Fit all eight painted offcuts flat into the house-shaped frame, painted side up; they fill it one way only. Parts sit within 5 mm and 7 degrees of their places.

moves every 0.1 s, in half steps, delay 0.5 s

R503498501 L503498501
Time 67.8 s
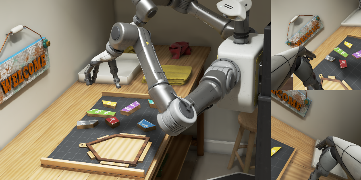C524 R479668753500600500412500547104t509490633i525612635m507613635r489613631e553625811 L459660633500600500588500453104t509510633i525388635m506387635r489387631e522668570

hold
R503494501
R503490501e497494499 Le500498500
R503488501e497490499
R503486501e497488499
R503482501e499486498 Le503498498
R503476501e499482498 L503500501e503496498
R506474501e497478499 Le503496498
R504472502e497474499 Le505494497
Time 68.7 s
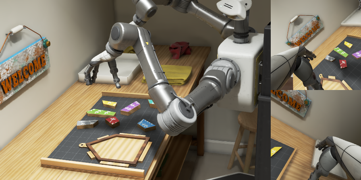C524 R479666753500600500412500547104t509490633i525612635m507613635r489613631e553625811 L459659633500600500588500453104t509510633i525388635m506387635r489387631e522668570

R503470501e497472499 Le505494497
R503466501e496470498 Le506494499
R503464501e496468498 Le506492499
R503462501e498466497 Le508492497
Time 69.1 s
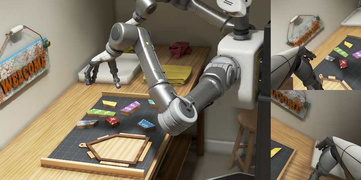C524 R479663753500600500412500547104t509490633i525612635m507613635r489613631e553621811 L459660633500600500588500453104t509510633i525388635m506387635r489387631e523667569

R503460501e498464497 Le508492497
R503456501e499462498 Le511490498
R503454501e497460499 Le511488498
R506454501e497458499 Le512488500
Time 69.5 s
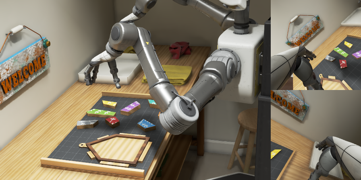C524 R479656753500600500412500547104t509490633i525612635m507613635r489613631e553615811 L459660633500600500588500453104t509510633i525388635m506387635r489387631e524666569

R504454502e497458499 Le513488499
R503454501e498458497 Le513486499
R503452501e498458497 Le513488499
R503450501e498458497 L504498502e512486500
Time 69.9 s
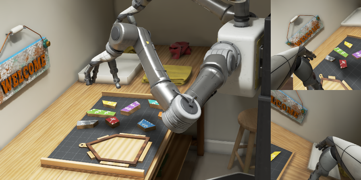C524 R479647753500600500412500547104t509490633i525612635m507613635r489613631e553607811 L459660633500600500588500453104t509510633i525388635m506387635r489387631e526664568

R503452501e498458497 Le513486502
R503456501e498460497 Le514486500
R503458501e496462498 Le514486500
R504456502e497460499 Le513484502
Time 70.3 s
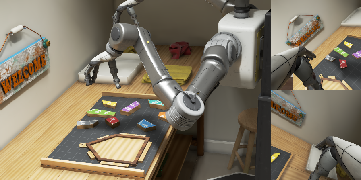C524 R479638753500600500412500547104t509490633i525612635m507613635r489613631e553597811 L459660633500600500588500453104t509510633i525388635m506387635r489387631e529662568

R506454501e499458498 Le515484502
R504456500e496460498 Le515484502
R503458501e496460498 Le515484502
R503458501e496460498 Le514482503
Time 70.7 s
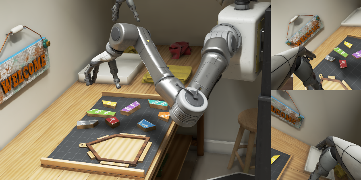C524 R479629753500600500412500547104t509490633i525612635m507613635r489613631e553588811 L459660633500600500588500453104t509510633i525388635m506387635r489387631e532659568

R504458502e497460499 Le514482503
R504460502e497462499 Le514482503
R504464502e497464499 Le514482503
R503466501e496466498 Le512482504
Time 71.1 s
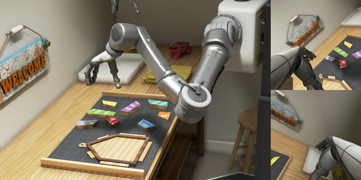C524 R479619753500600500412500547104t509490633i525612635m507613635r489613631e553579811 L459660633500600500588500453104t509510633i525388635m506387635r489387631e535656568

R503468501e496470498 L503496501e510484505
R504472500e496474498 Le509488504
R504474500e496478498 Le508490505
R503476501e496482498 Le505490504
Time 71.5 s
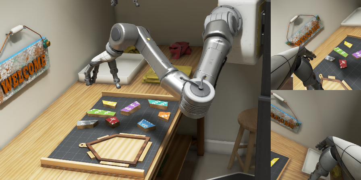C524 R479611753500600500412500547104t509490633i525612635m507613635r489613631e553570811 L459660633500600500588500453104t509510633i525388635m506387635r489387631e539652569

R504480502e499484498
R506484501e499488498 Le501494502
R504486500e498490497
R503490501e496494498 L504494500
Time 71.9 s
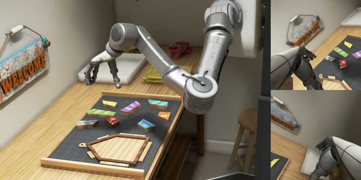C524 R479605753500600500412500547104t509490633i525612635m507613635r489613631e553563811 L459660633500600500588500452104t509510633i525388635m506387635r489387631e541648570

L504496500
hold
hold
hold
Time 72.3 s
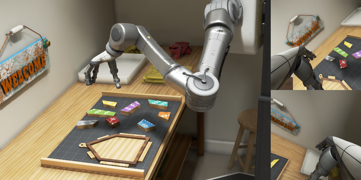C524 R479601753500600500412500547104t509490633i525612635m507613635r489613631e553559811 L459660633500600500588500452104t509510633i525388635m506387635r489387631e543647570

hold
Lr500504501
Lr499525499
Li501500500r499561478
Lr500562450
Lr502536445
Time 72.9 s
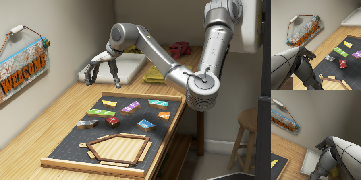C524 R479601753500600500412500547104t509490633i525612635m507613635r489613631e553558811 L459660633500600500588500452104t509510633i525388635m506387635r489387631e543646570

Lr502509465
hold
Lr500500496
L501500506t501496501i500503501m500502500
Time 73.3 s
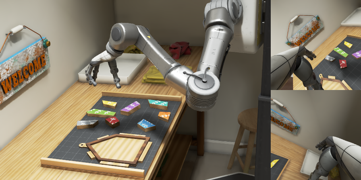C524 R479601753500600500412500547104t509490633i525612635m507613635r489613631e553558811 L459660633500600500588500452104t509510633i525388635m506387635r487436620e543646570

L501508521t501492501i500507501m500506500
L500518538500496500500t502490500i500509500m500509500
L498530558501486502500t502490500i500510499m500510500
L497542575500474500500t502490500i500509499m500511500
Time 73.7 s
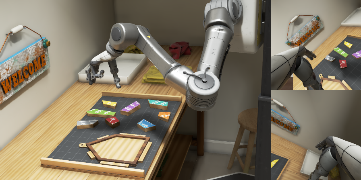C524 R479601753500600500412500547104t509490633i525612635m507613635r489613631e553558811 L459660633500600500588500452104t509510633i526388635m506387635r490457573e543646570

L496552592500456500500t502490500i500510500m500511500e437558565
L495556605498440501500t502490500i500510500m500511500e423576595
L494560612499432503500t502490500i500510500m500510500
L495560614501432502500t501491500i500506500m500510500
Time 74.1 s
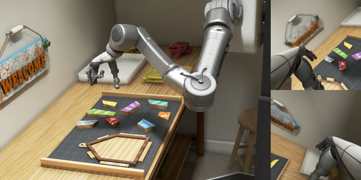C524 R479600753500600500412500547104t509490633i525612635m507613635r489613631e553558811 L459663638500600500589500455088t510500634i526397636m506395635r489456572e541647571

L495562614500432500500t500497500i500505500m500505500
L497556613500436500500t500498500i500505500m500504500e423532630
L498546595500448500500t500496500i500503500m500503500e387434554
L498538569500458500500t500501500i500500501m501500500e369372513
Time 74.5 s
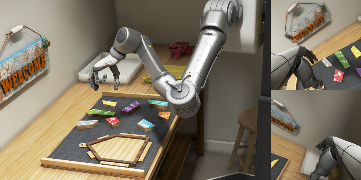C524 R479600753500600500412500547104t509490633i525612635m507613635r489613631e553558811 L457674658500600500599499489062t512488634i526410635m506409635r489456572e529659585

L498536553499460498500t500499500i500501500m500501500e382370526
L499542567501454497500e395390573
L497550586501444497500m500501500e406412618
L497558589502442499500e433444631
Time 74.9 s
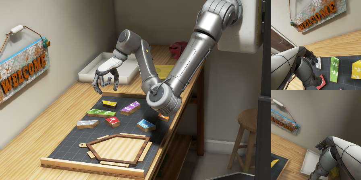C524 R479601753500600500412500547104t509490633i525612635m507613635r489613631e553558811 L456686679500600500595500532050t513482634i526416635m506416635r489456572e514672614

L495558576502452499500e463474615
L498552553502470499500e488502583
L502542534502486499500e502518553
L504526518
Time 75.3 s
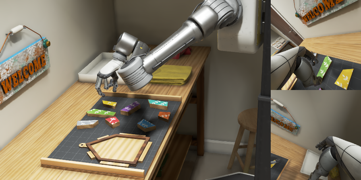C524 R479600752500600500412500547104t509490633i525612635m507613635r489613631e553558811 L455697696499600499577501564046t513481634i526418635m506418635r489456572e489648622

L503510508
hold
hold
hold
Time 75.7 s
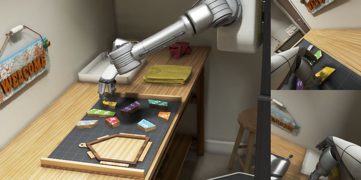C524 R478601753500600500412500547104t509490633i525612635m507613635r489613631e553558811 L453709710500600499554501584046t513481634i526418635m507418635r489456572e480641646

hold
hold
hold
hold
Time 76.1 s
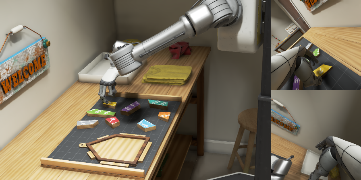C524 R479600753500600500412500547104t509490633i525612635m507613635r489613631e553558811 L454712712501600500554500584046t513481634i526418635m507418635r489456572e481644649

L504494500
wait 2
L503500501
L503506501
L504512500
L504516500499500503500
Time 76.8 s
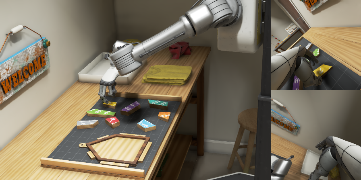C524 R479601753500600500412500547104t509490633i525612635m507613635r489613631e553558811 L454711712500600500554500584046t513481634i526418635m507418635r489456572e481643649

L503520498
L502520499
L503518501
L503510501
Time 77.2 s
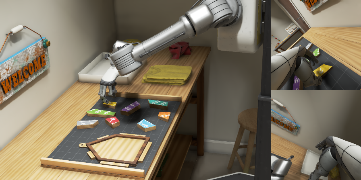C524 R479600753500600500412500547104t509490633i525612635m507613635r489613631e553558811 L454712712501600500554500584046t513481634i526418635m507418635r489456572e481644649

L503502501
hold
hold
Lt500497500i500503500m500503500
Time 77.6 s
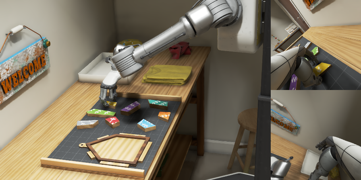C524 R479600753500600500412500547104t509490633i525612635m507613635r489613631e553558811 L454716712500600499554501584046t513481634i526418635m507418635r489456572e482646649

Lt501496500i500505500m500505500
Lt501496500m500505500
Lt501496500i500505500m500505500
Lt501496500i500504500m500505500
Lt501496500i500505500m500505500
Lt500501500i500505500m500501500
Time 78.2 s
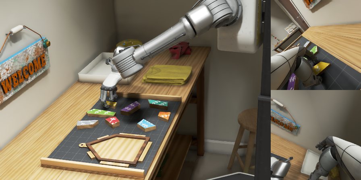C524 R479600753500600500412500547104t509490633i525612635m507613635r489613631e553558811 L454718712499600500554501584045t514480634i526419635m507419635r489456572e483647650

Lt500497499i500501499m500502499
Lt501491498i499502499m500503498r500500498
Lt501486497i499503499m500505498r500500497
L503488501t501488498r500500497
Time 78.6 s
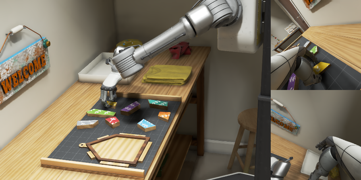C524 R479600753500600500412500547104t509490633i525612635m507613635r489613631e553558811 L454718712499600500554501584034t514475634i526425635m507425635r489456572e483647650

L503470501502500499500t501489498i500505499r500500497
L503452493502504499500t500490498r500500497e487472487
L503438482500512500500t500490498r500500497
L504444457500528500500t500490498i499505499m499506498r500499497
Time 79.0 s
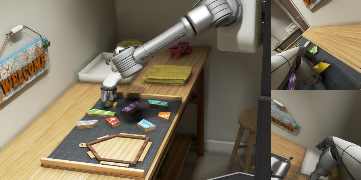C524 R479600753500600500412500547104t509490633i525612635m507613635r489613631e553558811 L454718712499600500554501584032t514475634i526427635m507427635r489456571e483647650

L508468426499550498500t500490498r500499497
L511488404500564500500t500490498r500499497
L513496396500570500500t500490498r500499497e525438359
L513498396500574500500t500490498e538428361
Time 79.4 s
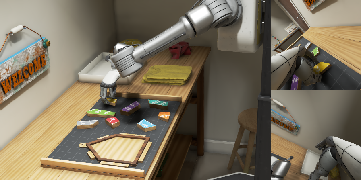C524 R479601753500600500412500547104t509490633i525612635m507613635r489613631e553558811 L454712711500600500555500584031t515474634i526426635m507426635r489456567e481644648

L512500398500574500500t500490498r500499498e552424364
L512500398500574500500t500490498r500499499e565418370
L512498398502574499500t500490498
L513498396502574499500t500490498
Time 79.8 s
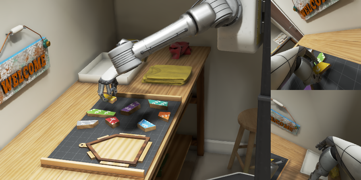C524 R479601753500600500412500547104t509490633i525612635m507613635r489613631e553558811 L455705698500600500579500562031t515474634i525426635m506426635r489455563e481634628

L513498396502572499500t500490498
L511498397503574501500t500490498
L509496398503574501500t500490498
L509498409502564499500t500490498
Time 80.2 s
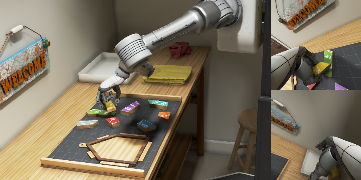C524 R479600753500600500412500547104t509490633i525612635m507613635r489613631e553558811 L457705676500600499599500513031t515474634i525426635m506427635r489454560e492618599

L508500434501544497500t500490498
L506502454499530498500t500490498
L506502464500524500500t500490498
L505500462500524500500t499490498m500505499
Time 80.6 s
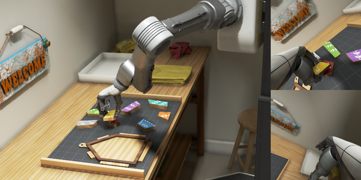C524 R479600753500600500412500547104t509490633i525612635m507613635r489613631e553558811 L459705654500600500592500460031t515474634i525426635m506427635r489454560e508600580

L506504456500524500500t499490498
L507516451502528499500t499490498
L507528451502526499500t499490498
L504534469500516500500t499490498
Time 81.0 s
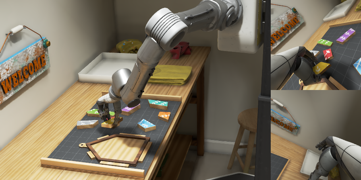C524 R479600753500600500412500547104t509490633i525612635m507613635r489613631e553558811 L461705641500600500573500431031t515474634i525426635m506427635r489454560e518594573

L502530492t499490498
L501516502498502501500t499490498
Lt499490498
Lt499490498
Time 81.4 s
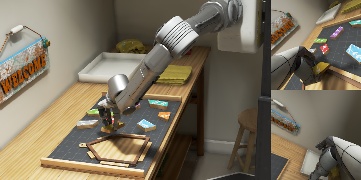C524 R479600753500600500412500547104t509490633i525612635m507613635r489613631e553558811 L462707631500600500556500417031t515474634i525426635m507426635r489454560e525601568

Lt499490498
Lt499490498
Lt499490498
L503500501t499490498
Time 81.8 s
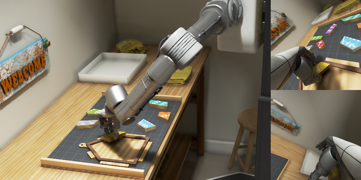C524 R478601753500600500412500547104t509490633i525612635m507613635r489613631e553558811 L462713627500600500549500413031t515474634i525426635m507426635r489454560e527608567

L502504499t499490498
L502506499t499490498
L503502501501502502500t499490498
Lt498490498
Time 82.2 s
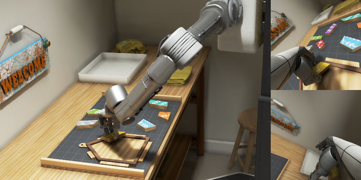C524 R479600753500600500412500547104t509490633i525612635m507613635r489613631e553558811 L462713627500600500549500413031t515474634i525426635m507426635r489454560e527608567

L504498502t498490498
Lt498490498
Lt498490498
Lt498490498
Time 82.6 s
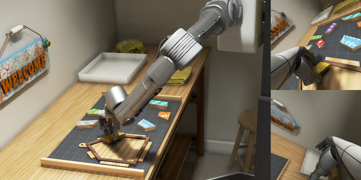C524 R479600753500600500412500547104t509490633i525612635m507613635r489613631e553558811 L461714627500600500549500413031t515474634i525426635m507426635r489454560e527609567

Lt499493499i500503499m500504499
L503498501t500498500i500501500m500501500
Lt500501500i500499500m500499500
L503498501
L503498501i500499500m500499500
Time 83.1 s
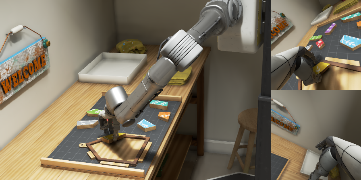C524 R479600753500600500412500547104t509490633i525612635m507613635r489613631e553558811 L461714627500600500549500413031t515474634i525427635m507427635r489454560e527610567

Lt500501500i500498500m500499500
Lt499504500i500496500m500496500
L503496501t499507500i500492500m500492500r500502504
L503490501i500492500m500492500r500503507
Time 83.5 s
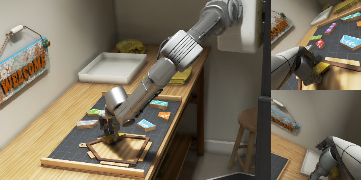C524 R479600753500600500412500547104t509490633i525612635m507613635r489613631e553558811 L461715627500600500549500413034t514476634i526426635m507426636r489454560e527610567

L503476501i500495500r500503507
L506460506501500497500r500501506
L516448518499504498500r500500504
L530450540500512500500
